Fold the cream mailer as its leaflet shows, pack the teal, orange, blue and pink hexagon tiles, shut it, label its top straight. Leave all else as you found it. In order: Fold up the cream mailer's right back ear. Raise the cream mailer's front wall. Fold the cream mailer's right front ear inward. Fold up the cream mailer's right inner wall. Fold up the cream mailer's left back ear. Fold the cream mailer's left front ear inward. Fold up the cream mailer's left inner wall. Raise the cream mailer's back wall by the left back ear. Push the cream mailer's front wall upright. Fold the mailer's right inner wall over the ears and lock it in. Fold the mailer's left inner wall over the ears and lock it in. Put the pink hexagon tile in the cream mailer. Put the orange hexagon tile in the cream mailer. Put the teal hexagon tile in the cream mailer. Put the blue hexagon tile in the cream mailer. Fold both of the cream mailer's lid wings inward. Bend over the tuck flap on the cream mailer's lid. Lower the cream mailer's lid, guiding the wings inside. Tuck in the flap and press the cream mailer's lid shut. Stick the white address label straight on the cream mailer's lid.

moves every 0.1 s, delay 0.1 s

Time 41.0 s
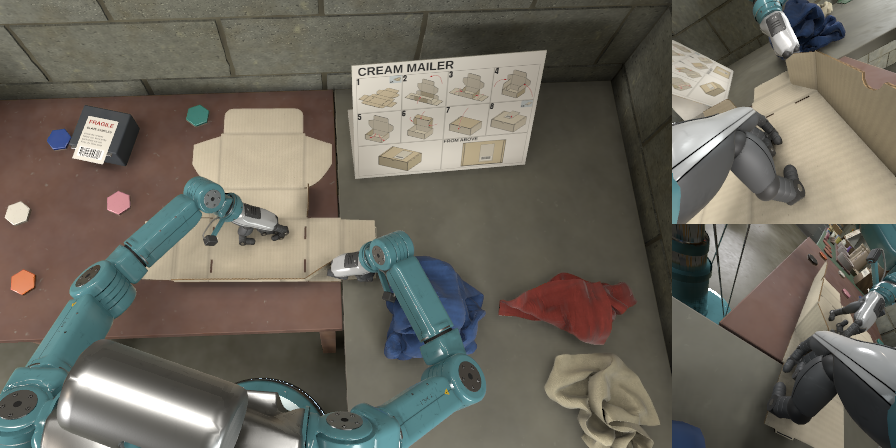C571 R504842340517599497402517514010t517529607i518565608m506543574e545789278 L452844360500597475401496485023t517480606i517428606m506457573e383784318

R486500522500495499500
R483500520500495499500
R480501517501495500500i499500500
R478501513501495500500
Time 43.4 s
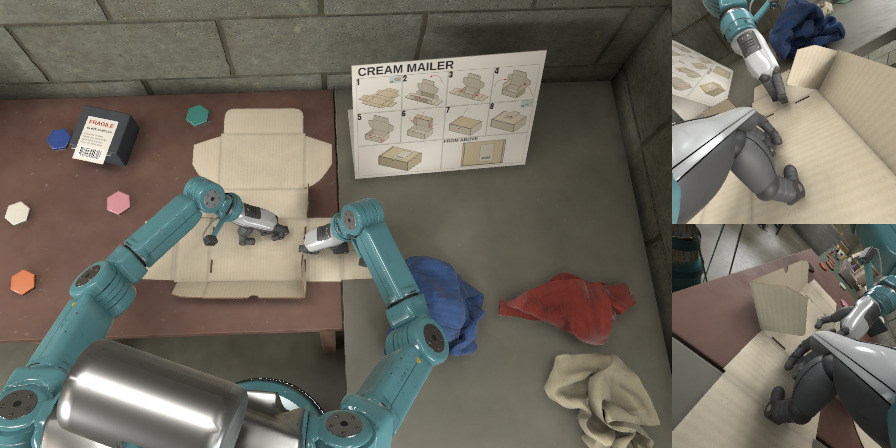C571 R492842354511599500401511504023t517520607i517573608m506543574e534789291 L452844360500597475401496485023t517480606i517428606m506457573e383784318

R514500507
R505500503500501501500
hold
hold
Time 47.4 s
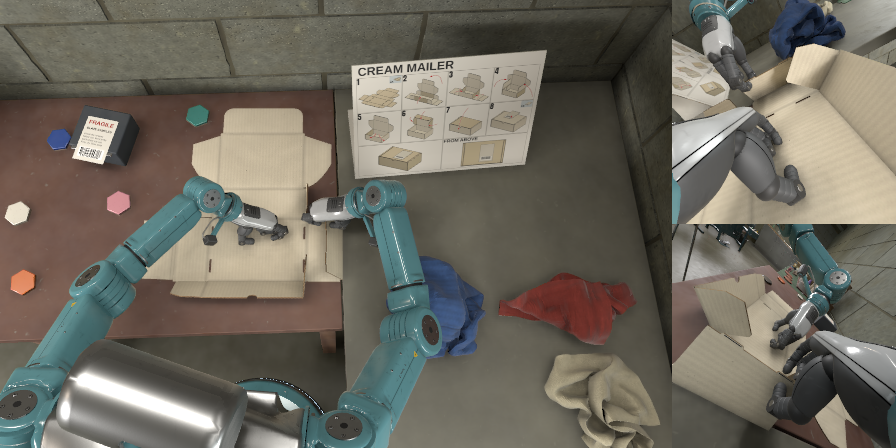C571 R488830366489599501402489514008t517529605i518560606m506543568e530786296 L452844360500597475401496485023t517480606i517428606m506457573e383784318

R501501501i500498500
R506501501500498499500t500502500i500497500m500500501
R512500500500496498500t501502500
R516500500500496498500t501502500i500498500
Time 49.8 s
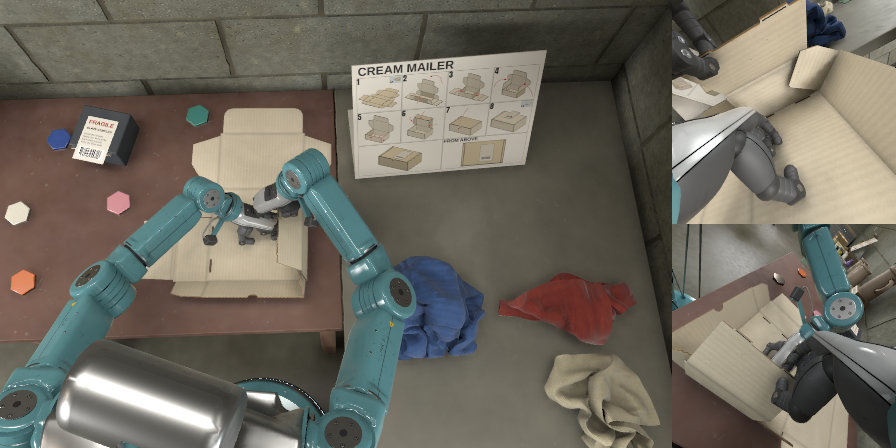C571 R465811365523597499403523504000t517537606i520553609m507544566e516775311 L452844361500597475401496485023t517480606i517428606m506457573e383784318

R510498502t500499500i501500500
R511492501t500499500i500501500
R511485501t500498500i500502500
R511481501t500497500i500503499
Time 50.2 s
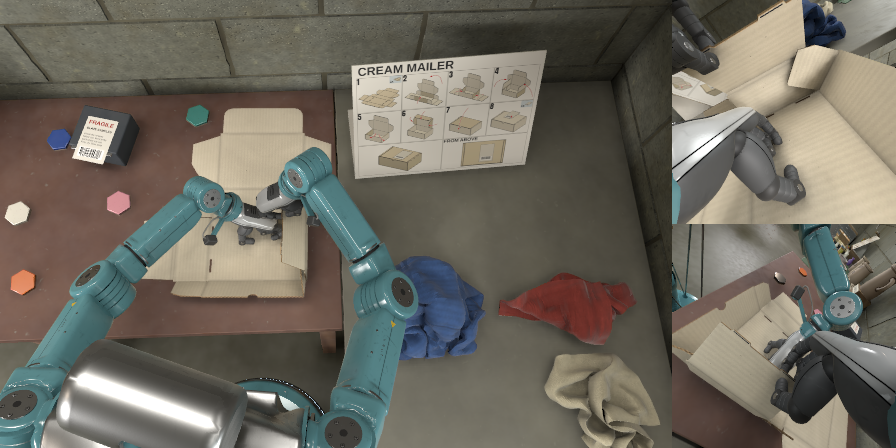C571 R468810365522598499403522504000t517536606i520553609m507544566e518774311 L452844361500597475401496485023t517480606i517428606m506457573e383784318

R512482501t500494501i499507499m500500502
R508489501t500490501i498512499m500500505
Rt499486500i497515499m500500506
Rt499491500i497512500m500500505
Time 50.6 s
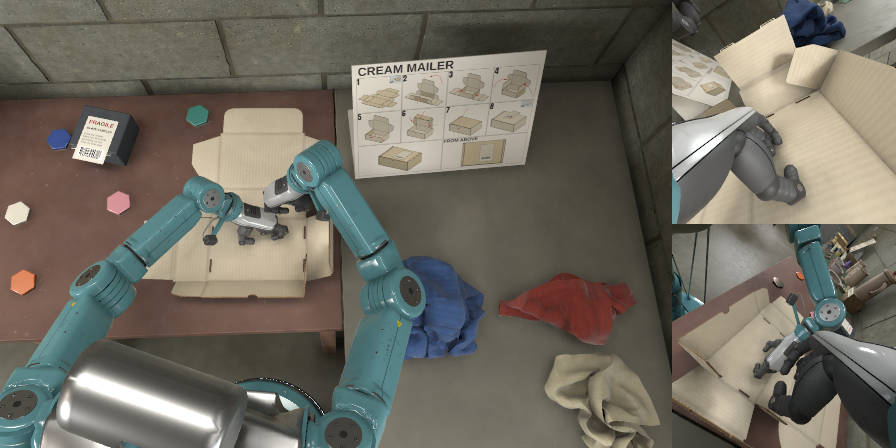C571 R472802365522598499402522504011t517527607i519564608m507544570e520771311 L452844361500597475401496485023t517480606i517428606m506457573e383784318

hold
Ri499502500m500500502
hold
Rt500500499 L498508498
L498501498
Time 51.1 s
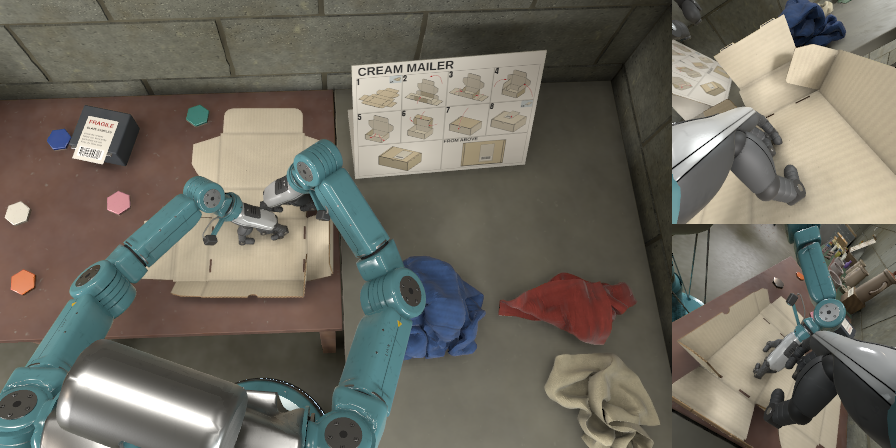C571 R472802365522598499403522504022t516521607i517573608m506544574e520772311 L452844361500597475401496485023t517480606i517428606m506457573e383784318

R501500501 L499491500500499500500
L502481505503498499500
R492503504500503501500t500497501i500503500 L493481512506497499500i500499500m500500501e483495504
R477510512501508504500 L474492516506496498500e471499501
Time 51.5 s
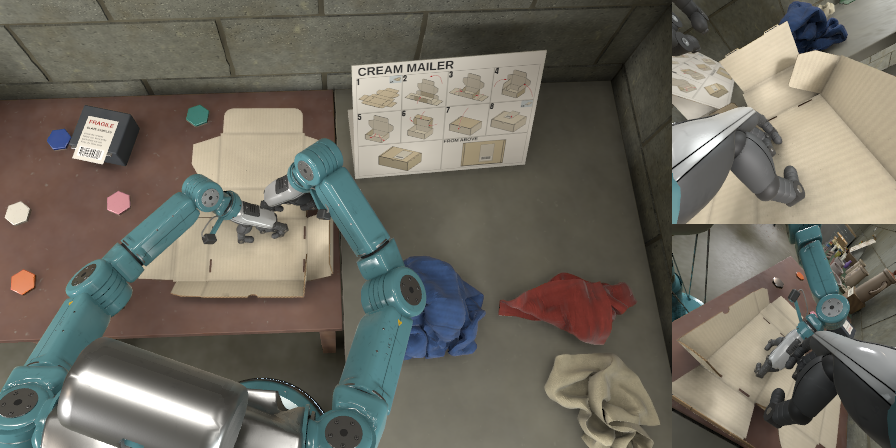C571 R472802366522598499402522505022t516521606i517573608m506544574e520772312 L452838362501597478402497483025t516481606i516425608m506457573e378783319

R467518517502512505500t500498500 L459501517506496498500m500500501
R468525517502513505500 L454503517506496498500
R477532515502513506500 L455503516506497498500
R487539512502513506500 L455504516506497498500
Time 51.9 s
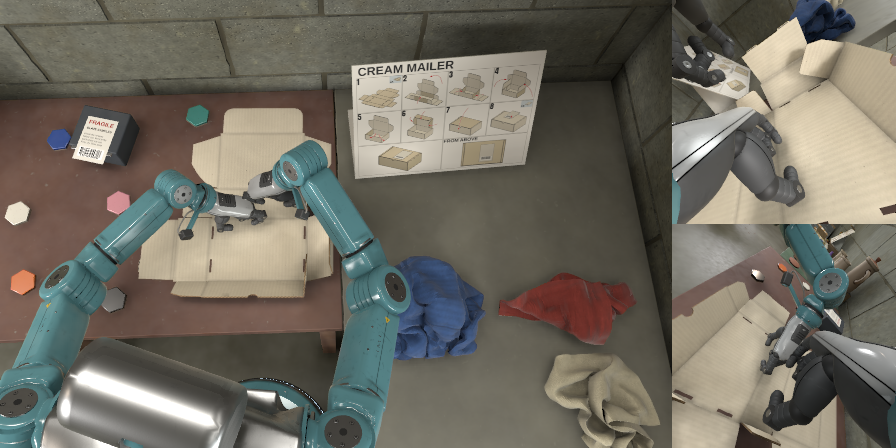C571 R459811372514599498403515521026t516519606i516575608m506544574e511776312 L435838370505599487403502477025t516481606i516425607m506457574e364785317

R495544509502514506500 L455505516507496498500
R498546507502513506500 L455504516507496498500
R500546506503513506500 L455503516506497498500
R500545506503513506500 L455503517506497499500
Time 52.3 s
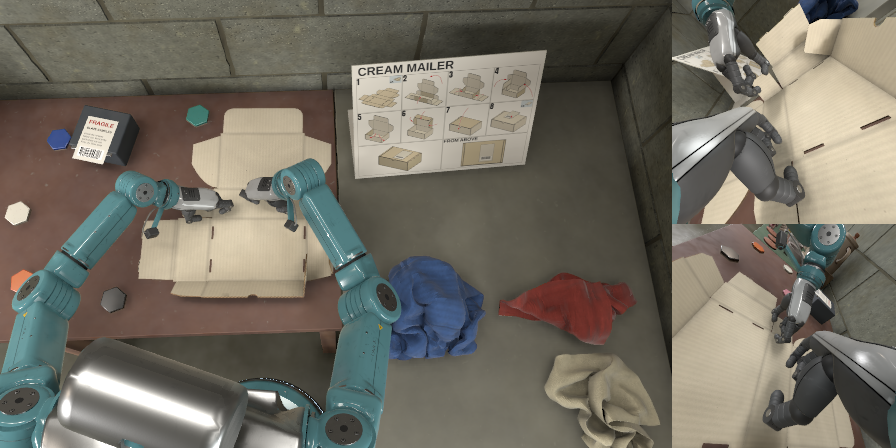C571 R457827376506600498408507538026t516519606i516575608m506544574e510783308 L419839376508600496404507473025t516481606i516425607m506457574e355786314

R501538504502510504500 L467507513505497499500
R501524502501505502500 L488513506
R501512501 L502513501
hold
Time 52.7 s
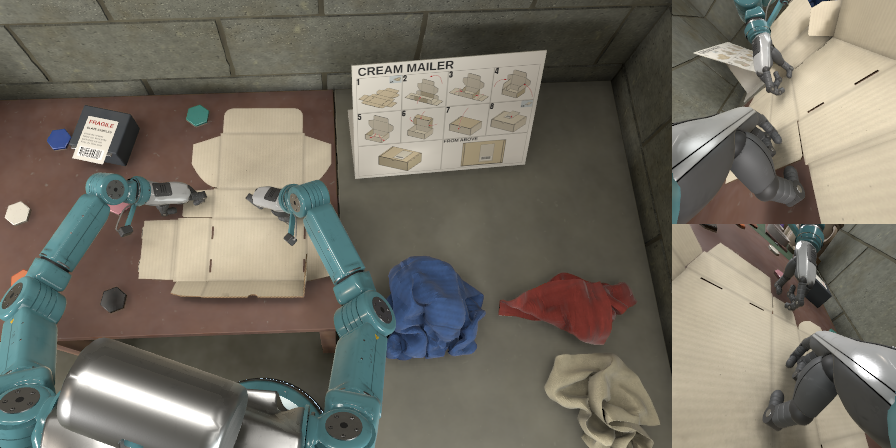C571 R457843378500600500414500551026t516519606i516575608m506544574e508789303 L406843382510599503405511470025t516481606i516425607m506457574e351786311

hold
hold
R500506500 L505503500
R500510500 L508503500t501501501
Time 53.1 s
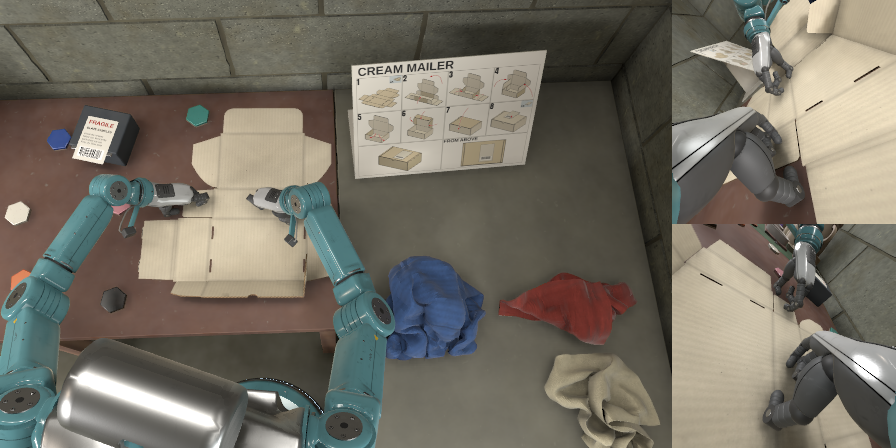C571 R457843378500600500414500551026t516519606i517575607m506544574e508789303 L406843382510599503405510470025t516481606i516425607m506457574e351786312

R500510499 L510503499
L509502500
Ri499501501 L507502500
L507502500
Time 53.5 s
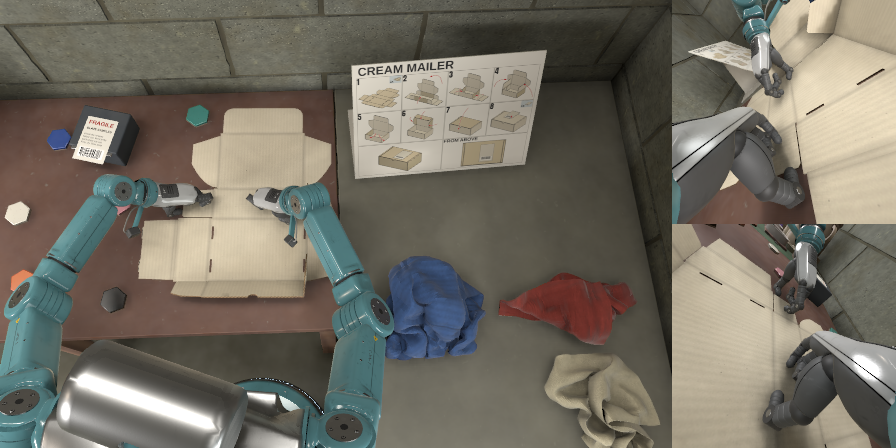C571 R457843378500600501414500551026t516518606i517575607m506544574e507789303 L409843382509600503405510470027t515483607i516425607m506457574e352786312

L506500500
L506497500t502498499
Rt500500501 L507493500
L508489500t503497498
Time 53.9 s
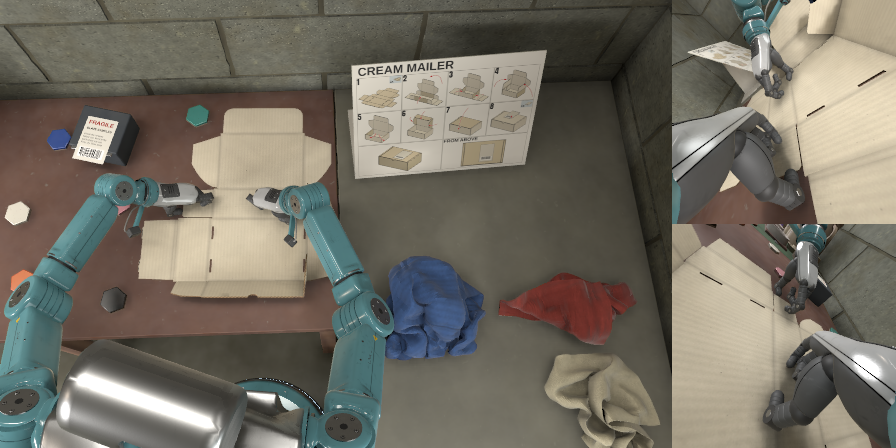C571 R457843378500600501414500551026t516518606i516575607m506544574e507789303 L409842382509600503405510470028t515484608i516425607m506457574e352786312

Ri499502502 L509486501500498499500t503496498
R500510499 L511485501500495499500e495495501
L514484502500493499500t503495497e495495501
L516485502500492499500
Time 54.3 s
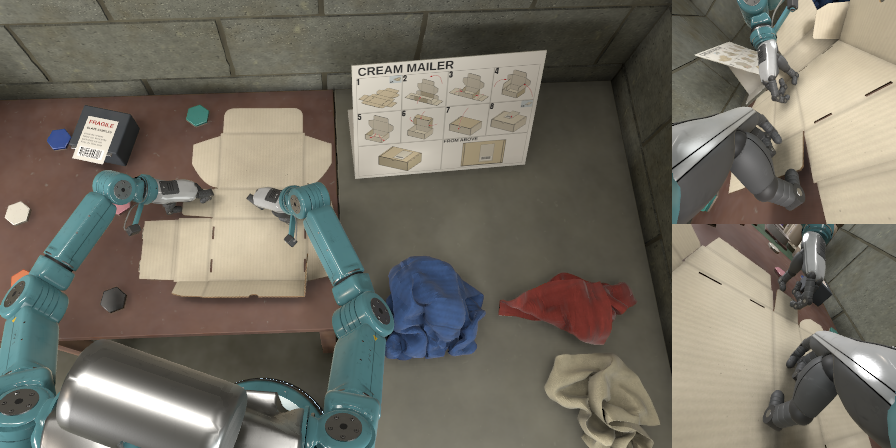C571 R457843378500600501414500551025t516519606i517574607m506544574e507789303 L410837382509599504407510466028t516484608i516425607m506457574e349784312

Ri499503502 L518486502500491499500t503494497
L522488502500490499500t503495498
Ri499504503 L523492502500489499500
Rt502499501 L524495502500489498500
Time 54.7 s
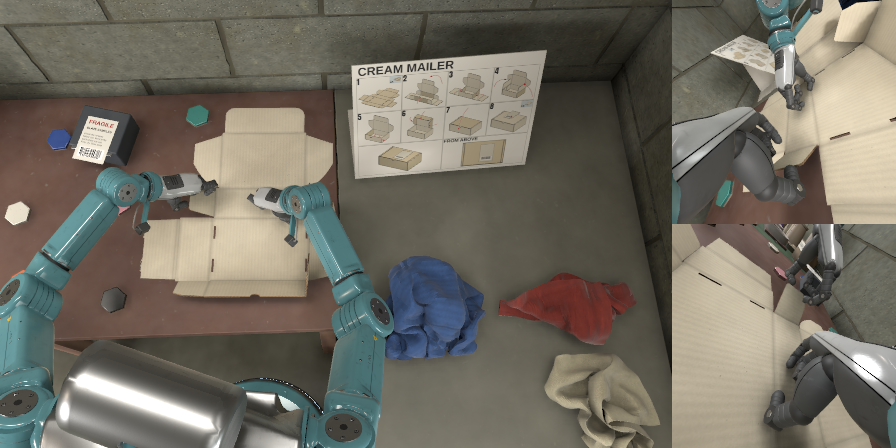C571 R457843378500600501414499551025t515519606i517574607m506544574e507789303 L416829383509599506412511454024t518479605i516425607m506457574e349783313

Ri499505503 L525499502500489499500
L525503502500488499500t500502501
L526508505500488499500t498503502
Ri498506503 L527513507500488500500t498504502
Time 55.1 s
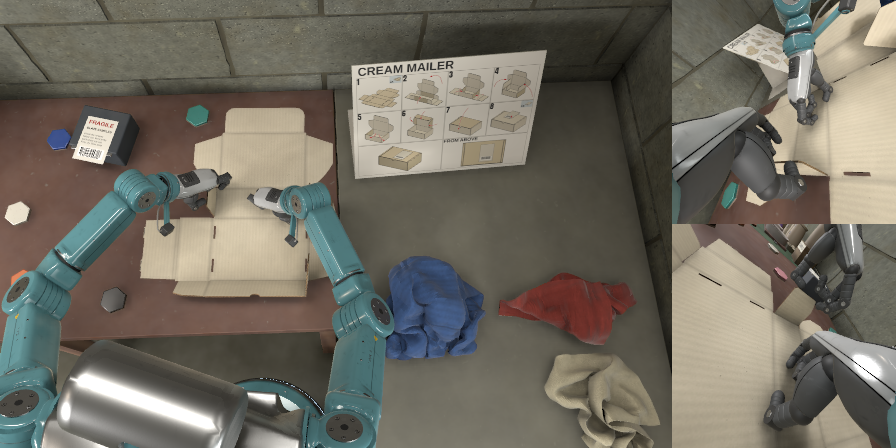C571 R457843378499600501414499551025t515519606i516574607m506544574e507789303 L426826384510599507421512440022t520477604i516425607m506457574e355785314

L525515508501488500500t497504502
Rt502499501 L521513508501488499500t497502501
Rt503499501i498507503 L516517508501488499500
L514520508501488499500
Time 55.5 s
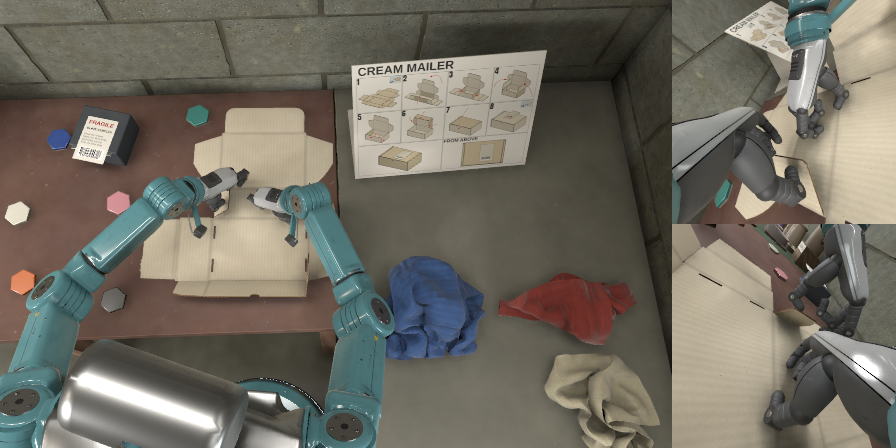C571 R457843378499600501414499551025t515519606i516574607m506544574e507789303 L436832387509599509433512427026t516482606i516425607m506457574e365789314

L510522507501488500500
Ri498508503 L506521507501488500500
L502514505
L499503502
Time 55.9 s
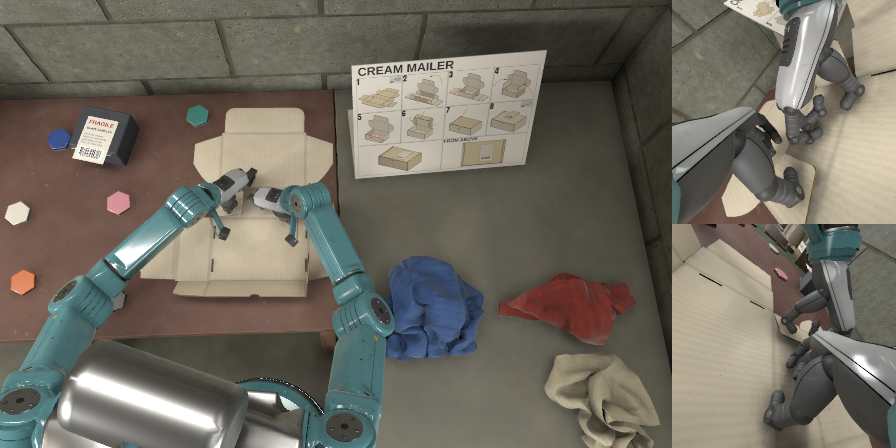C571 R457843378499600501414499550025t516519606i516574607m506544574e507789303 L439841389507599511446514417026t515482606i516425607m506457574e372792312

Ri498508503 L490490501500499500500
Rt503499501 L482478500t501500500
L476473500
Rt503498502 L473476499
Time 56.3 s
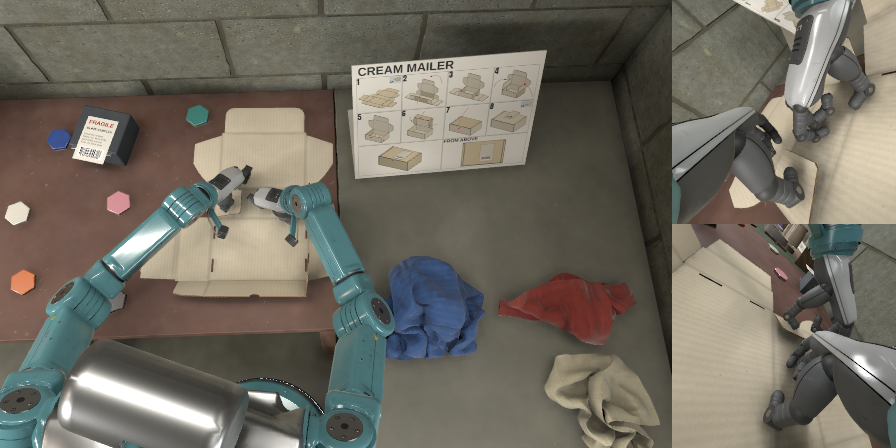C571 R457843378499600501414499550026t516519606i516575607m506544574e507789303 L434834389507599512447514416026t516482606i516425607m506457574e365791312

Rt504498502 L469483498
L468486497e469493496
L473481495
L481475493
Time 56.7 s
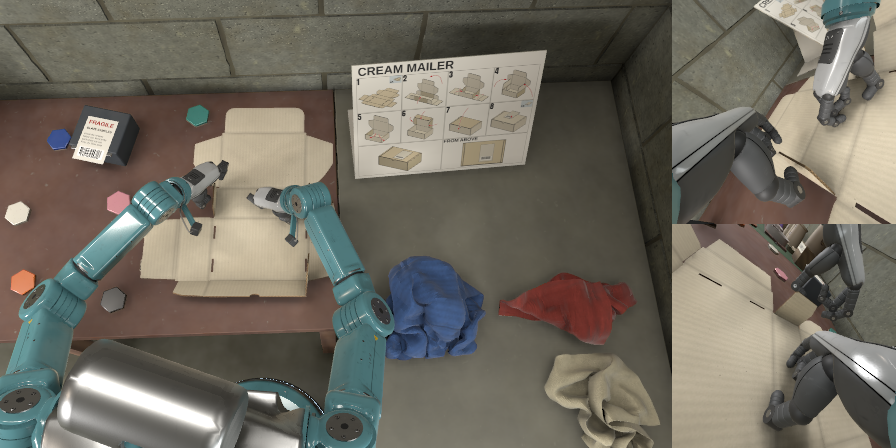C571 R457843378499600501414499550026t516519606i516576607m506544574e507789303 L421826388507599512447514416026t516482606i516425607m506457574e353788311

Ri498507504 L490482495
hold
hold
hold
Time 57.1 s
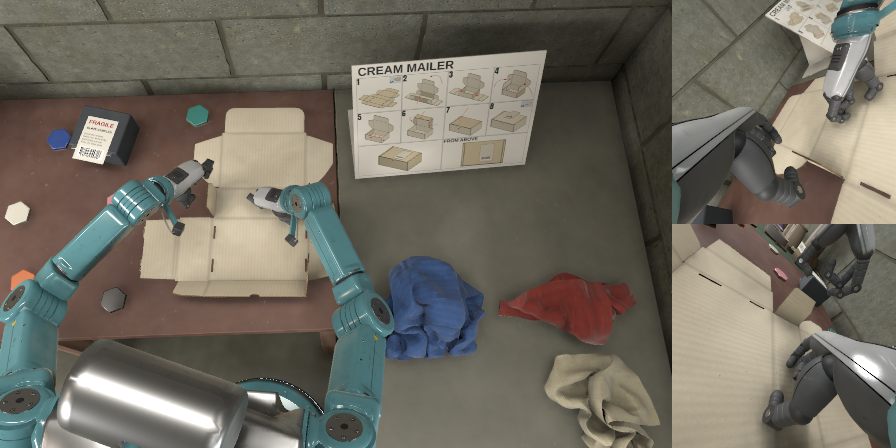C571 R457843378499600501414499550026t517518607i516575608m506544574e507789303 L418820386507599512447514416026t516482606i516425607m506457574e350787310

hold
hold
Rt502499501i498507503
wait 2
R500504498t501499502 L487500483499505502500t501494500i501505500
R500497498 L475499465498511503500t501489500i501510500
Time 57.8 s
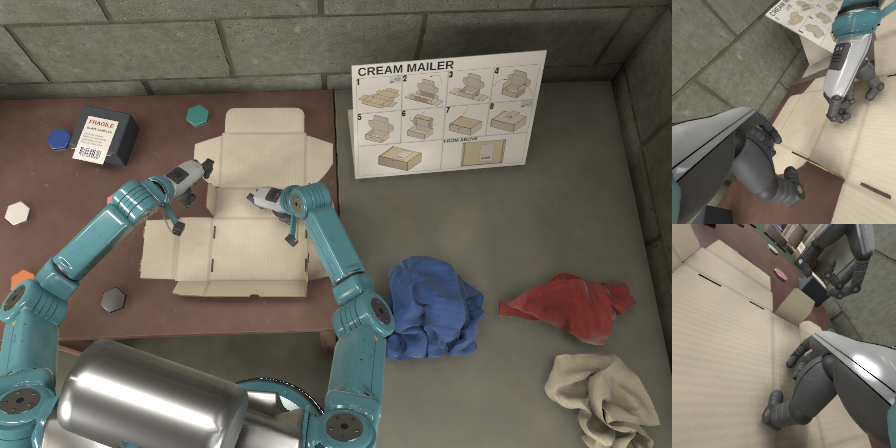C571 R457843378499600501414499551027t518518607i516576608m506544574e508789303 L416820383506599511445513418024t516481606i517426607m506457574e347787309

R499490498t500499501 L470498457497513504500t500496499i500504499m500500499
R498486498499499499500t499500499i499503501 L471498456496513504500t500503500i500501500m500500501
R494490492498494500500t499501499i501495498 L472498455496513504500t500499500i500503500m500500501
R489499484496488501500t498501499i501494497 L473499454497513504500t500499500i500502500m500500501
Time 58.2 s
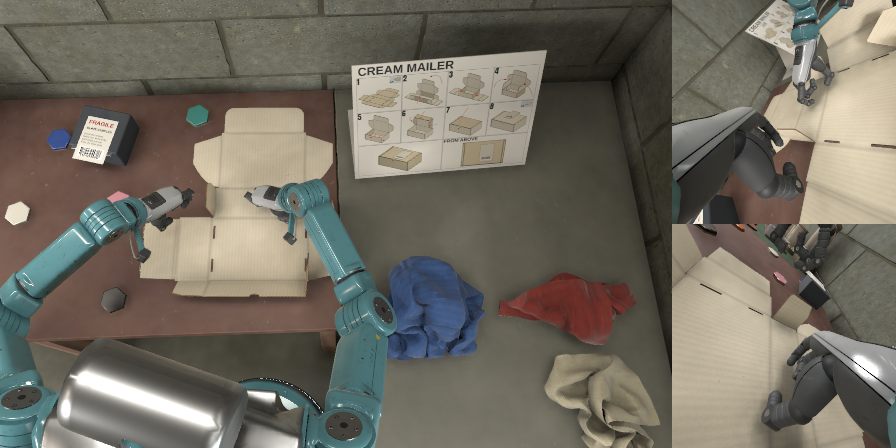C571 R456839376500600499412500547030t517518607i515581610m506544574e509789304 L403819365502600507430506429018t517477606i517432607m506457575e330783299

R486503480494485501500t499501499i501495497 L477500453497512504500t500492498i501509497m500500497
R485504480494484501500 L481501452496512504500t500498500i500502500m500500499
R485504480494484501500i500499500 L485502452496513504500t500497499i500503499
R486505481495485501500 L487502451496513504500t501491497i501507497m500500498
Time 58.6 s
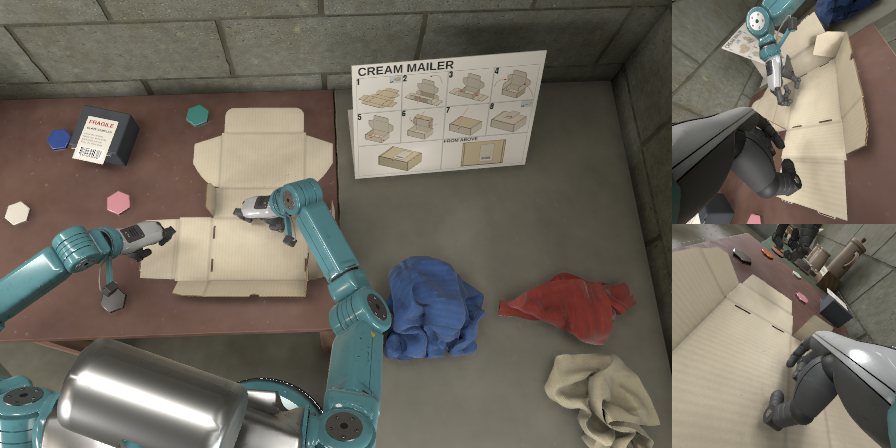C571 R449840367499600490403502526026t516519606i516576607m506544574e505788305 L394819345497600503418500443010t517472606i518436607m506457573e317775289

R491507488497491501500 L489503451496513504500t501500500i500499501m500500501
R497511496499497500500 L490504451496513504500
R500512499 L491506452497513504500t500504502
R501511500 L493511456497513504500
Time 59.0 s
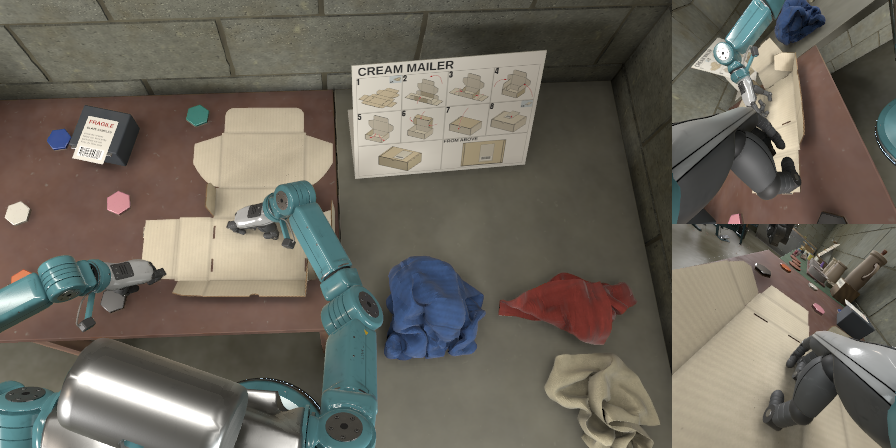C571 R447843364500599488402502518026t516519606i516575607m506544574e502788306 L390820327492600500410493457009t518470605i518436607m506457574e311769282

R502510500 L500524469496512504500
L508538486496512504500
L514546501497512504500
L516544508497512504500
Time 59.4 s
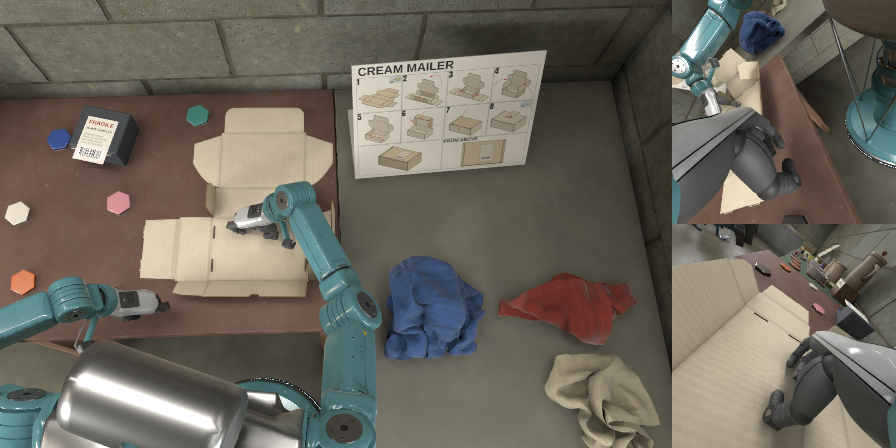C571 R447844364500599488402502517026t517519606i517575607m506544574e501787306 L392834316485599498404485477010t518471606i518436607m506457574e313774280

L511527507498508503500
Rt499499501i499501502 L504510504
hold
hold
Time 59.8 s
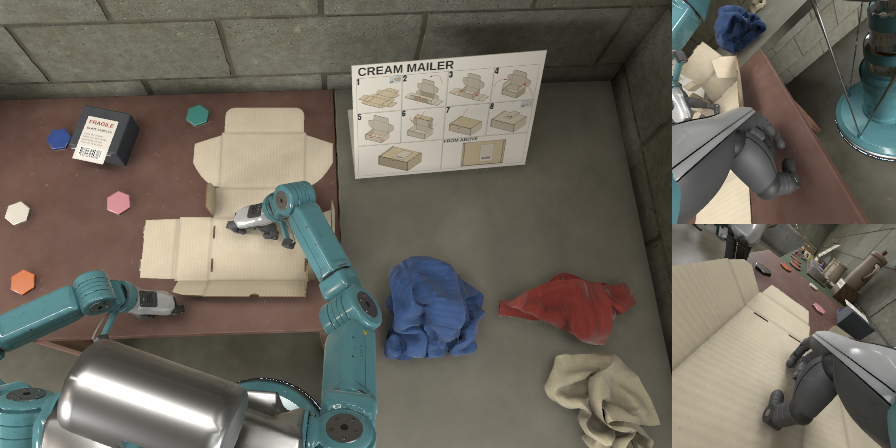C571 R447843364500599488402502517026t517519606i516575607m506544574e501787306 L394841317483598497403482484010t518471606i518436607m506457574e317780283

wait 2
Ri499502503
L500499501
Rt498499501
hold
Rt498500501i499503503
hold
Ri499504503 L500501508
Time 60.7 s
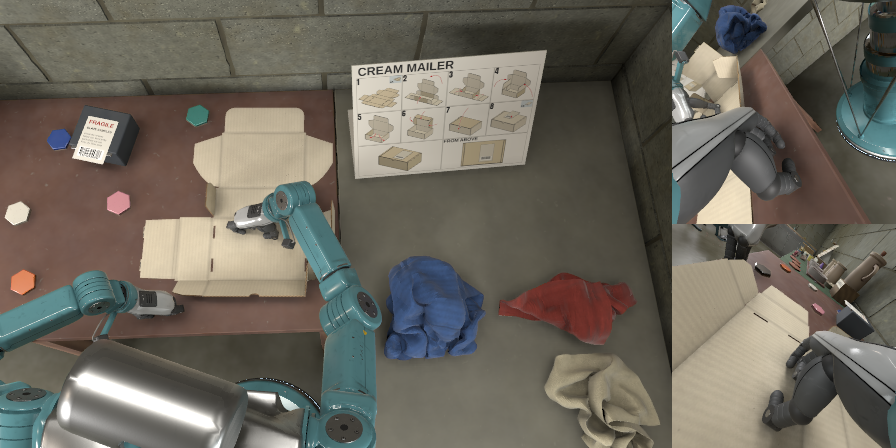C571 R447843364499599489402501518026t517518606i516574607m506544574e501787306 L394841317483598497403482484010t518471606i518436607m506457574e317780283

L501502520
L502502529
Ri499504503 L502502533
L500502531
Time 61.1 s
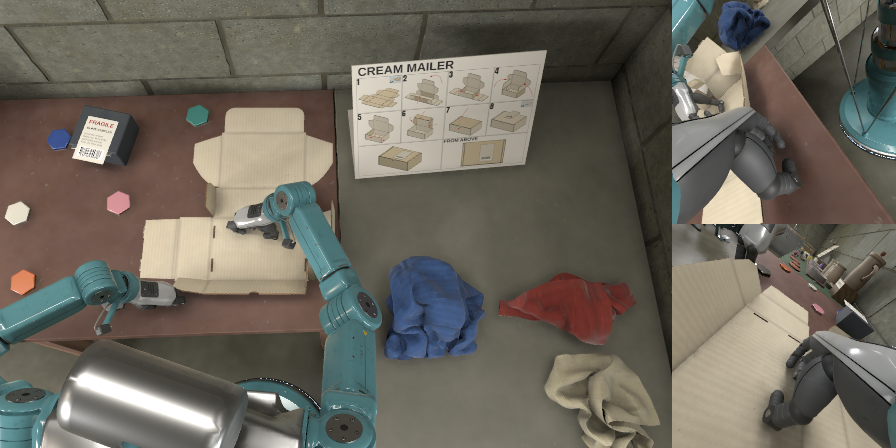C571 R447843364499599489402501518026t516518606i516574607m506544574e501787306 L395842326483598497403483484010t518471606i518436607m506457574e321782288

Ri499505503 L497501528
L496500526
L499500526500502500500m500499500
L504499524500504500500
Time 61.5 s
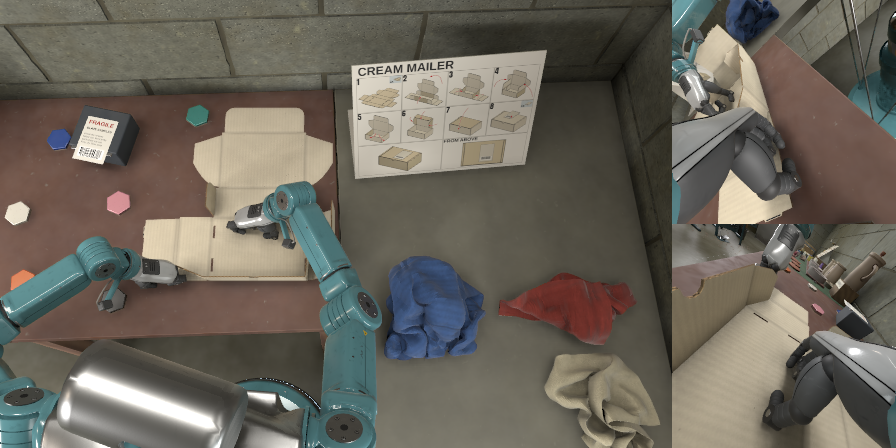C571 R447843364499599489402501518026t516519606i516575607m506544574e501787306 L394842337483598497403483484010t518471606i518436607m506457574e325783293

L508498522500504500500m500499501
Ri499505503 L512497519500504500500m500500501
Rt498499501 L516496516500505500500
Ri499506503 L519496513500505501500
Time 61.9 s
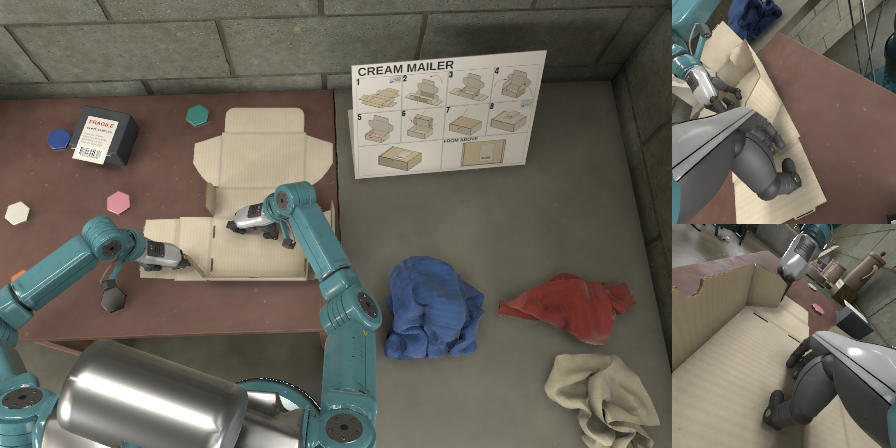C571 R447843364499599489402501518026t516519606i516575607m506544574e501787306 L398841346483599498402483491010t518471606i518436608m506456575e332784300

L521496510500505501500
Rt497499501i498506503 L523498507500505500500i499499500
L524500505500504500500m500500499
L524501503500504500500e518501512
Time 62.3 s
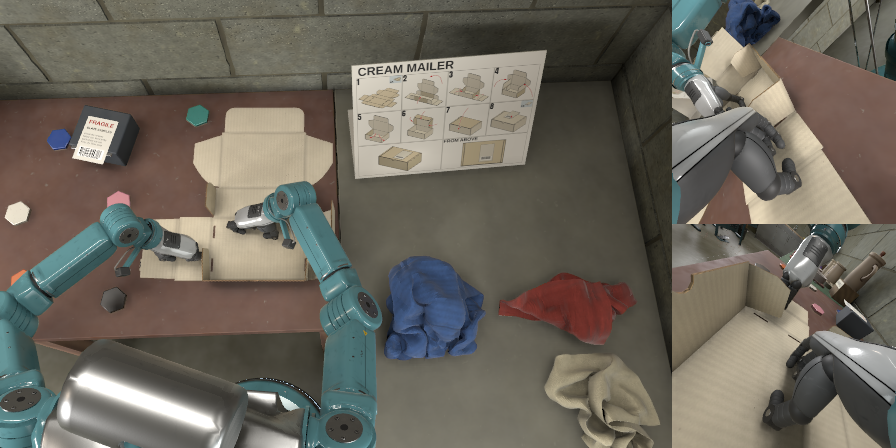C571 R447843364499599489402501518026t516519606i516575607m506544574e501787306 L407839350482598500402482498010t518471606i518435607m506456575e340786306

L524502500500505500500e517501511
L523504497500505500500
Ri498507503 L521505495500505500500
L518505492500505500500
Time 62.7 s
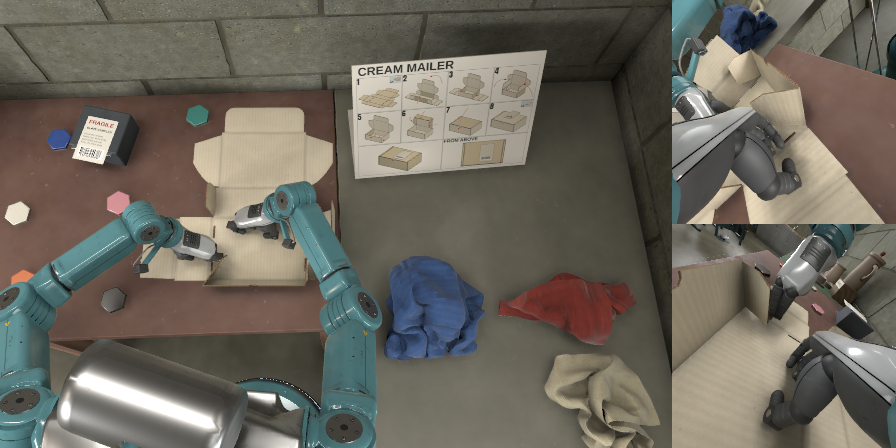C571 R447843364499599489402501518026t516519606i516575607m506544574e501788306 L417840349482598501402482505010t518471606i517435608m506456574e347787309

L514505489500505500500
L511505485500505500500
L507503483500505500500
L504502485i500500501
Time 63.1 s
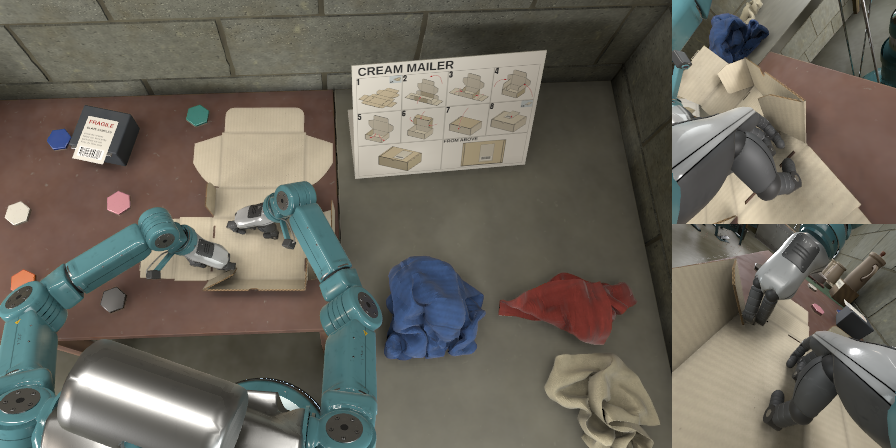C571 R447843364499599489402501518025t516519606i516575607m506544574e501788306 L423842343482598503402482513011t518471606i517435608m506456574e349788309

L501502493499501500500
Rt498498502i498507504 L497501505499499500500
L492499519499496500500
L482496527500492500500i500500499
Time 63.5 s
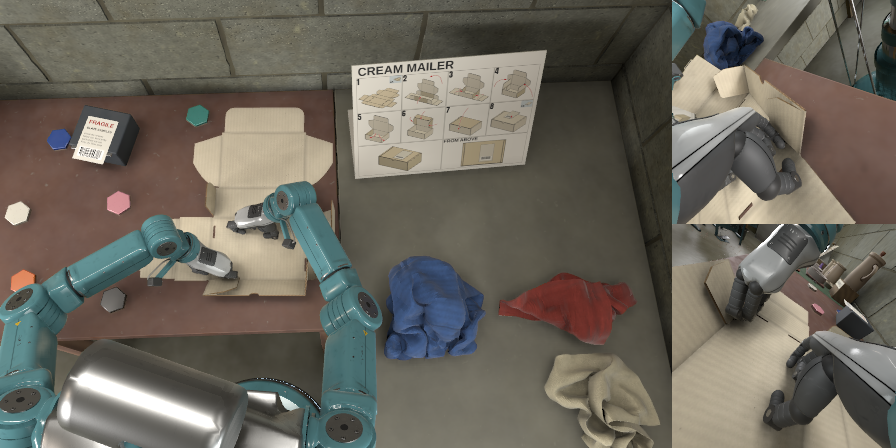C571 R447843364499599489402501518025t516519606i516575607m506544574e501788306 L423842342482598502402482513010t518471606i517435608m506456574e349788309

L470494523500490500500
L465496518500491498500t499506501i499495500
L469501517500493496500t499510501i499490500
Rt499497501 L474505518500495494500
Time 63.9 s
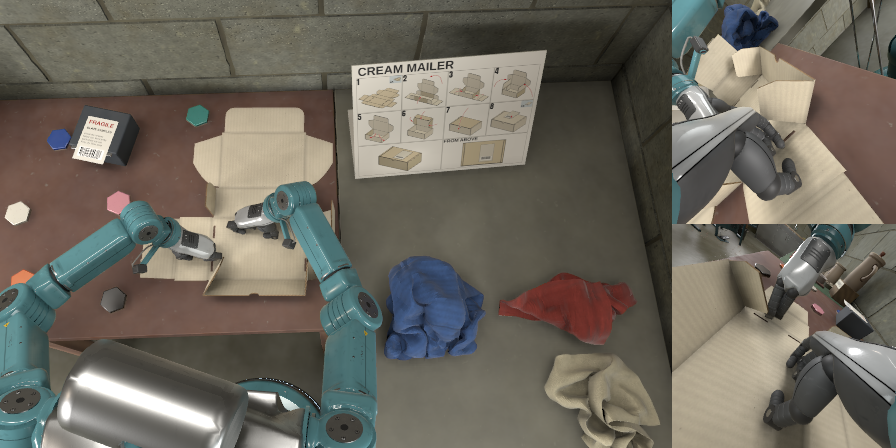C571 R447843364499599489402501518025t516519607i516575608m506544574e501788306 L411839351485599500401485500015t517474607i517432608m506456574e341786307

Ri498508503 L476506519500495493500t499505500
L481505515500496495500
L491503508500498498500t500501499
Rt499497501
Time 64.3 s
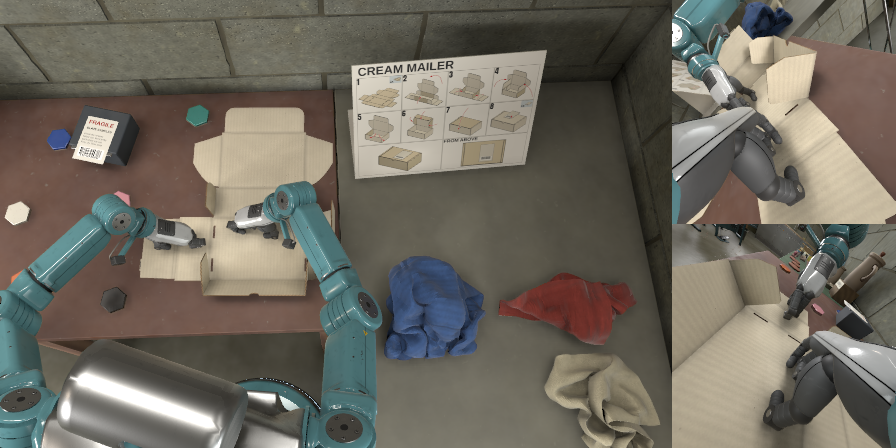C571 R447843364499599489402501518026t516519607i516575607m506544574e501787306 L402841357492600499400492494025t516481607i516425608m506456574e338785305

hold
hold
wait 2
Rt499496501
L500501500
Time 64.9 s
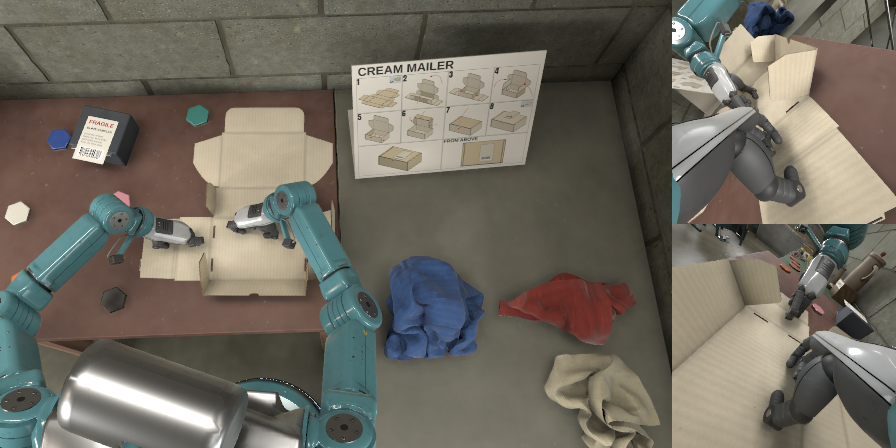C571 R447843364499599489402501518025t516519607i516575608m506544574e501787306 L403841358492600499400492494026t517481606i516425608m506456574e338785305

Ri498509503
L500502501
Rt499496500
R502511499 L499500503500500499500
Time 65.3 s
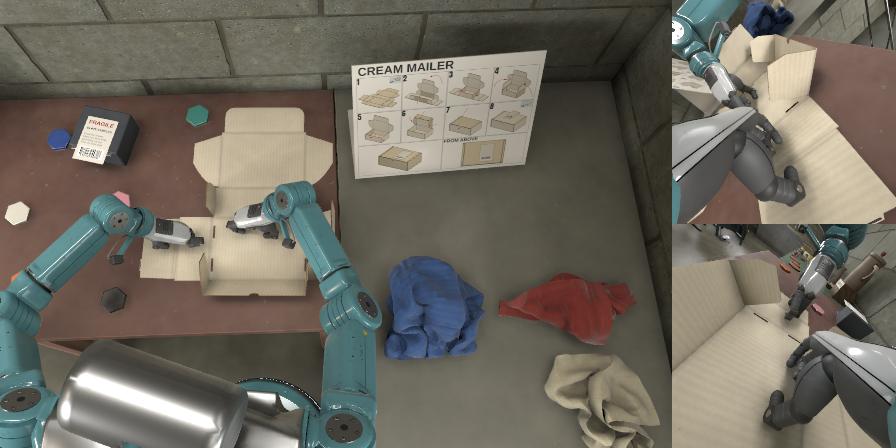C571 R447843365499599489402501517026t516519607i516576608m506544574e501787306 L403842358492600499400492494026t517481606i516425608m506456574e338785304

R502512499 L489498513500499496500
R502513499t500496500i498507503 L478497523501497493500
Rt500498500i499504502 L471498524501497492500
Rt500501500i500499500m500500499 L467499519501497492500
